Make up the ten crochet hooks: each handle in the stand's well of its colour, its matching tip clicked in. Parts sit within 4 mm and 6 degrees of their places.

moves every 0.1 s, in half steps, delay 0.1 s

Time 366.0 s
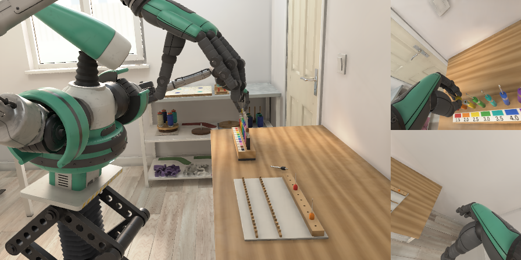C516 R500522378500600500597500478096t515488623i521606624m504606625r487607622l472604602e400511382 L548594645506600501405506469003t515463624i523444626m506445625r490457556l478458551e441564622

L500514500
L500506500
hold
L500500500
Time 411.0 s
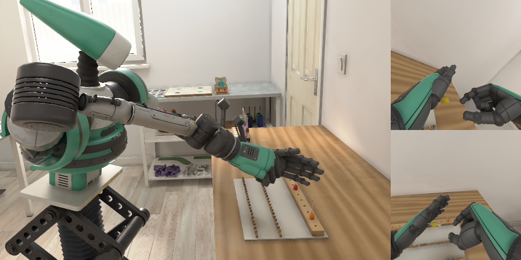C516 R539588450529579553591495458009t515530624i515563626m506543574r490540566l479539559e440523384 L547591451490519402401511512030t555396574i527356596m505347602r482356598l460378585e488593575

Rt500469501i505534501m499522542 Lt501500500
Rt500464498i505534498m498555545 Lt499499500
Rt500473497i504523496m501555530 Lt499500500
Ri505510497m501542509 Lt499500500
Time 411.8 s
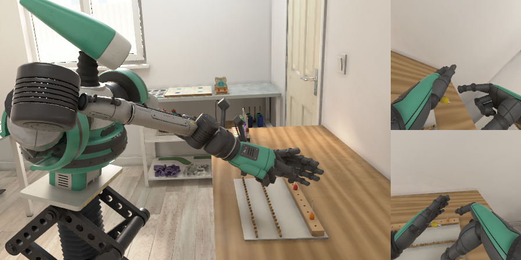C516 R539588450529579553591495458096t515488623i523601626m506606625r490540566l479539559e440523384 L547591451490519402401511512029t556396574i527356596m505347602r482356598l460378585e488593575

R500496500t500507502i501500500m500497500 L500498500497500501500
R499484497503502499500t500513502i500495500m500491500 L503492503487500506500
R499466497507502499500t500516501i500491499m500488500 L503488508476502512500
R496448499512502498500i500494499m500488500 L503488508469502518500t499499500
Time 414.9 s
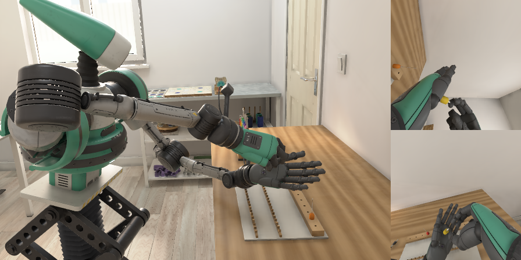C516 R543579456533568566589501455021t515529624i523565626m506565625r490540566l478539559e442522385 L550578456499428431405479524029t554396575i527356596m505347602r482356598l460378585e472613557

R517508516497480523500e530502521
R510512519500486515500e528516511 Lt501500499
R502516518500494506500e519516506
R500514517e512512503
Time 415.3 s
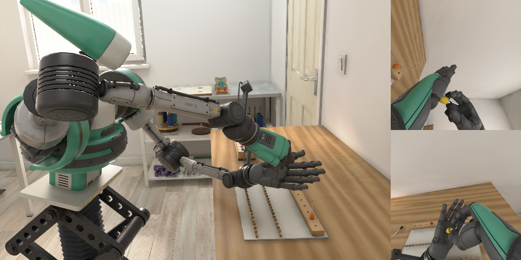C516 R545582460512572569593516467021t515529624i523565626m506565625r490540566l478539559e448521390 L550579456499428431405479524030t556396575i527356596m505347602r482356598l460378585e472613557

R500514515e512512503 Lt499500500
R502512512e510512502
R503508508e505512498
R500506504 Lt499499500
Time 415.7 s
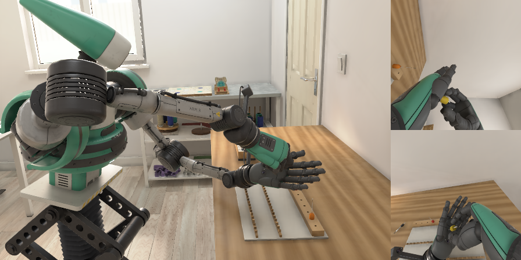C516 R546585463511572568593516468021t515529624i523565626m506565625r490540566l478539559e450523391 L550578456499428431405479524029t556396574i527356596m505347602r482356598l460378585e472613557

hold
R499500502
Lt499500501
Lt500501501
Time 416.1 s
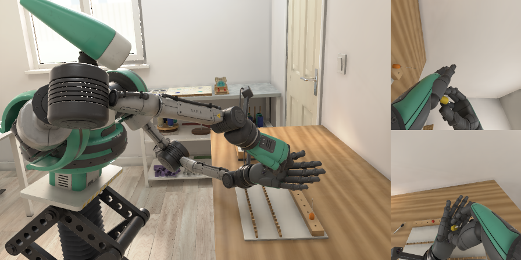C516 R546586464511572568593516468021t515529624i523565626m506565625r490540566l478539559e451524391 L550578456499428431405479524029t556396574i527356596m505347602r482356598l460378585e472613557

Lt501501501
hold
Lt500499500
hold
Lt500500499
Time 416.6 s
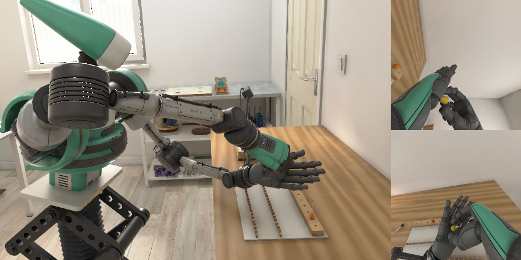C516 R546586464511572568593516468021t515529624i523565626m506565625r490540566l478539559e451524391 L550578456499428431405479524030t557397575i527356596m505347602r482356598l460378585e472613557

Lt499499500
Rt500502501i500496500m500497500
Rt500504501i500494500m500495500 Lt496498500
Rt500505500i500493500m500494500 Lt496498500
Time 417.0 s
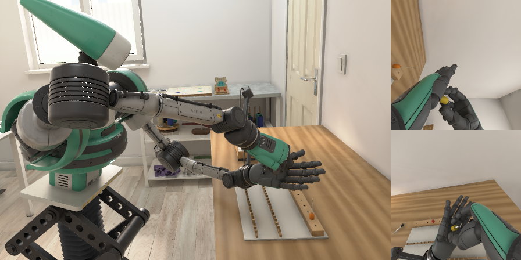C516 R546586464511572568593516468019t515530625i523563626m506563626r490540566l478539559e451524391 L550578456499428431405479524030t558397574i527356596m505347602r482356598l460378585e472613557

Rt500506500i500493500m500494500 Lt497499500
Rt500506500i500493500m500494500 Lt499500500
Rt500505500i500493500m500494500
Rt500504498i500496498m500498498 Lt499500500
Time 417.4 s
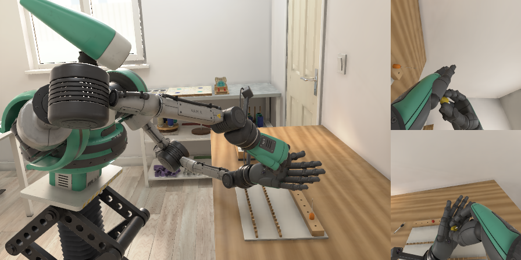C516 R546586464511572568593516468008t515535625i524556626m506558626r490540566l478539559e451524391 L550578456499428431405479524029t555396574i527356596m505347602r482356598l460378585e472613557

Rt501511496i499494497m499495497r500500498l501500498
Rt502518493i498493496m499493495r500500497 Lt498499500
Rt502519493i498492497m499492496l501500497 Lt500500499
Ri497491497m500491496r500500497
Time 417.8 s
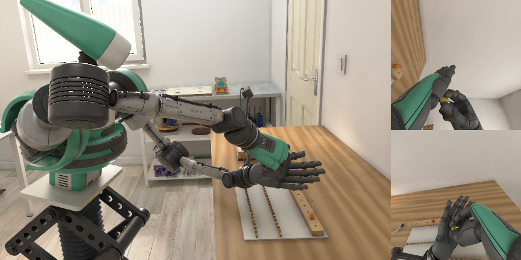C516 R546586464511572568593516468004t515537624i524554626m506557625r490540564l479539558e451524391 L550578456499428431405479524029t554395574i527356596m505347602r482356598l460378585e472613557

Rr500500497l501500498 Lt501500500
Ri497490496l501500498 Lt499500500
Rr500500497l500500498 Lt499500501
Lt501500500
R501500498r500501497l500500498 Lt502501501
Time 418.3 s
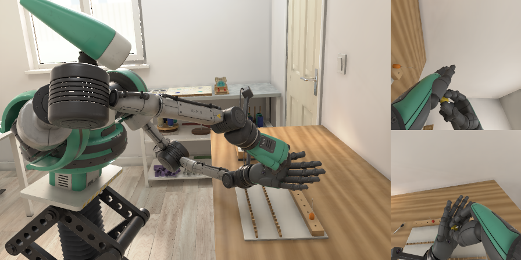C516 R546586464511572568593516468003t515537624i524554626m506556625r490540561l479539555e451524391 L550578456499428431405479523029t554395574i527356596m505347602r482356598l460378585e472613557

R505500498 Lt501500500
R509498495
R509496493r500501498l500501499
R509496493 Lt501500500
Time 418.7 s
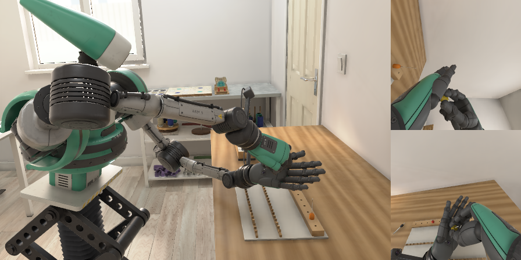C516 R547586464511572568593516468003t515537624i524554626m506556625r490541558l479539553e451525391 L550578456499428431405479524029t556396574i527356596m505347602r482356598l460378585e472613557

R510496491
R511496489r499501499l500501499 Lt502501500
R511494489 Lt500500501
R510494491
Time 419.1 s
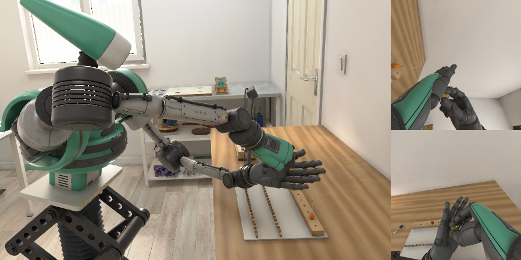C516 R548586463511572568593516468003t515537624i524554626m506556626r490541557l478541552e452526391 L550578456499427431405479524030t558397574i527356596m505347602r482356598l460378585e473613557

Lt498500500
hold
Lt499499500
hold
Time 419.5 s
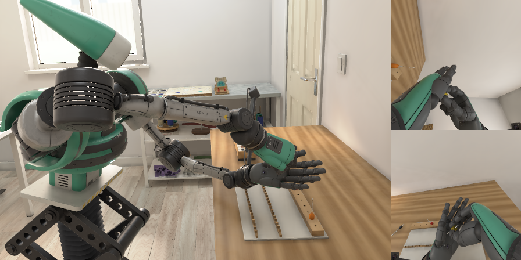C516 R549586463510572568593517468004t515536624i524554626m506556625r490542556l478541551e452526391 L550578455498427431405480524030t556397575i527356596m505347602r482356598l460378585e473613557

hold
R498498499
R494502504
R493504508
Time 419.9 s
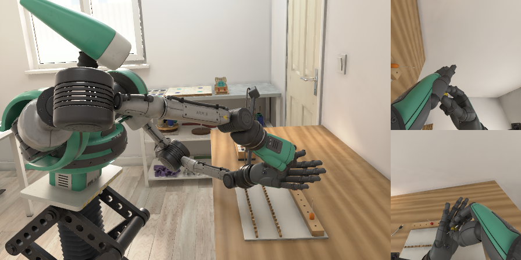C516 R549586463511572568593516468004t515537624i524554626m506556625r490542556l478541551e452526391 L550578455498427431405480524030t556396575i527356596m505347602r482356598l460378585e473613557

R493506508
hold
R501502503
R506502500 Lt500500499
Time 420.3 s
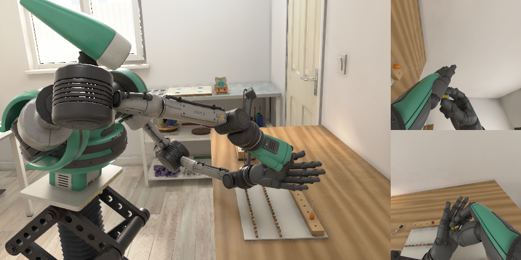C516 R548586464511572568593516468003t515537624i524554626m506556625r490542556l478541551e452525391 L550579456499428431405479524029t556396575i527356596m505347602r482356598l460378585e472613557

R510500497
R510500496
R511498494
R514498493
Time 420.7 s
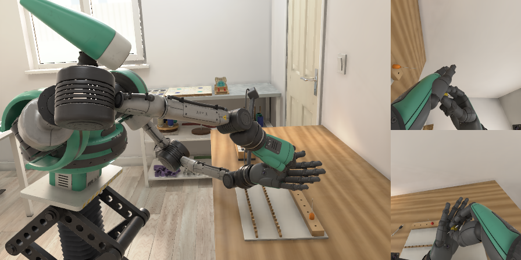C516 R549586463511572568593516468003t515537624i524554626m506556625r490542556l478541551e453526392 L550579456499428431405479524029t555396574i527356596m505347602r482356598l460378585e473613557

R514496491 Lt500500501
hold
R507496494
hold
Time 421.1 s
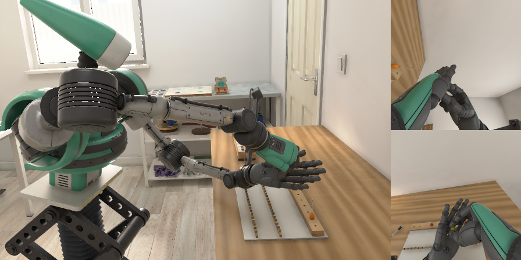C516 R551586463510572568593517468004t515536624i524554626m506556626r490542556l478541551e454527392 L550578456498427431405480525030t556396574i527356596m505347602r482356598l460378585e473613557

hold
hold
R494498498
R485496500
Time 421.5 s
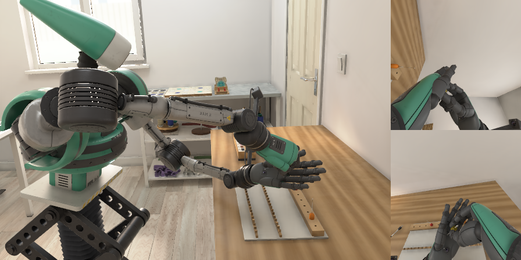C516 R551586463510572568593517468004t515536624i524554626m506556626r490542556l478541551e454527392 L550578456498427431405480525030t556396575i527356596m505347602r482356598l460378585e473613557

R479496504
R476498506
R478500506498506495500e490494494
R480500507496512488500e487500489 Lt500500499
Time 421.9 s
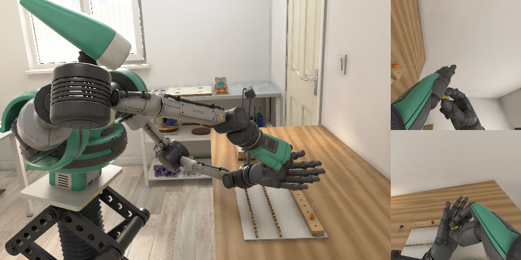C516 R547586464512572568593515467003t515536624i524554626m506556625r490542556l478541551e452524391 L549578456499428431405479524030t556396575i527356596m505347602r482356598l460378585e472613557

R479502509492518482500e490510487 Le497502497
R478502511490520481500e494516487
R483500510493516484500e497514490 Lt499500500
R491498507497508490500
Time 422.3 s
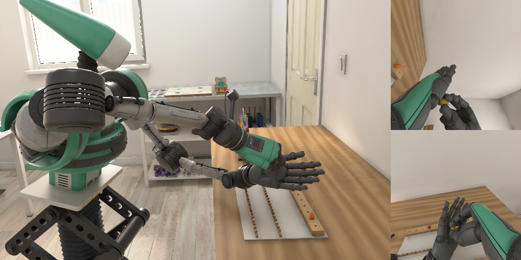C516 R544586464530573561589502455003t516537624i524554626m506556625r490542556l478541551e450526389 L549579456500428431405478523029t556396574i527356596m505347602r482356598l460378585e471614556

R493500506500504496500 Lt500500501
hold
Lt500499500
Lt500499500
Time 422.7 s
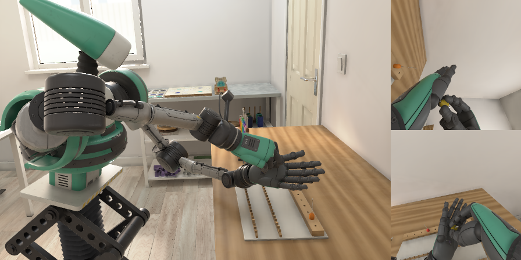C516 R543586465534573560588498452003t516537624i524554626m506556625r490542556l478541551e450527388 L549578456500428431405478523030t556396575i527356596m505347602r482356598l460378585e471614556

Lt501500500
Lt499500500
Lt500500501
Lt498499500
Rt501512496i498492497m500493497r500501500
Rt500504499i499497499m500498499 Lt500500499
R497500503t500499500i500501500m500501500r500499500 Lt499500500
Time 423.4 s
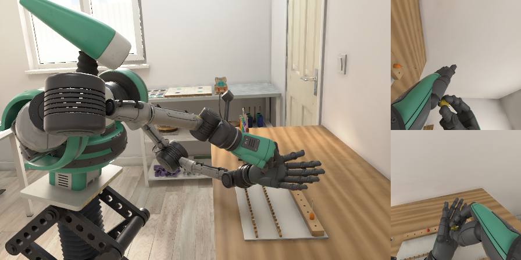C516 R543586465534573560588498452003t516537624i524555626m506556625r490542556l478541551e450527388 L549578456500428431405478523030t556396575i527356596m505347602r482356598l460378585e471614557

Rt500499500i500501500m500501500r500499500
Rt500498500i500501500m500501500
R500504506t500497500i499501499m500501499 Lt499499500
R501506509t500495500i499505499m500503499r500500501l500499501
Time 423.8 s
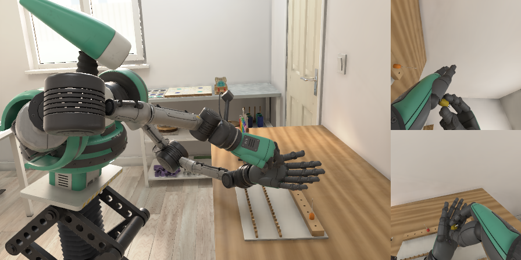C516 R543586465534573560588499452008t515536624i525558627m506560626r490541556l478541551e450527388 L550578456500428431405478523030t555396574i527356596m505347602r482356598l460378585e471614557

Ri499505499m500503499r500499502l501498503
Ri499504499m500502499r500499506l501498505
R499502504i499502499r500499504 Lt500500499
Ri499500499m500498499r500500503 Lt501500500
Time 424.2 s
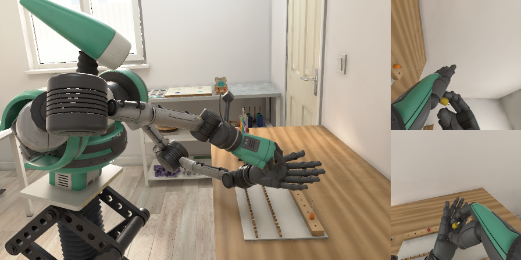C516 R543586466534573560588499452019t515531624i524565625m506565625r490540560l479539555e450528389 L550578456499428431405478523029t555396574i527356596m505347602r482356598l460378585e471614557

Rm500497499r500500502l500500502 Lt500500499
Ri500498499r500500502 Lt500500501
Rm500496499r500500502l500500502 Lt499500500
Ri500497500r500500502
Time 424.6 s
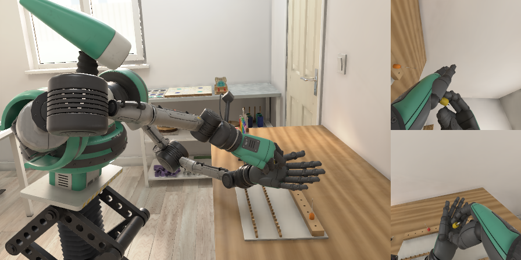C516 R544587466534573560588499452019t515531624i523565625m506565625r490540563l478539557e451528389 L550578456499428431405478523029t556396574i527356596m505347602r482356598l460378585e472613557

R500500500499498502500t500502500i500503501m500499500r500500503l501500502
R506502496503490510500t500504500m500501500 Lt499500500
R511500494507484516500
R510498496506488511500t500504500
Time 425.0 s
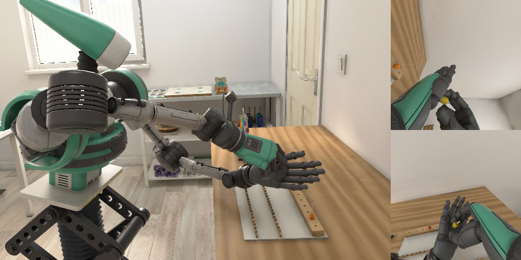C516 R544587465527573562590504456018t515533624i524568625m506565625r490540566l479539559e451527389 L550578456499428431405478523029t555396574i527356596m505347602r482356598l460378585e472614557

R505496498t500503500 Lt501500500
Rt500503500
R498498499500500500500t499503500
Rt499503500 Lt501500500
Rt500503500 Lt499500500
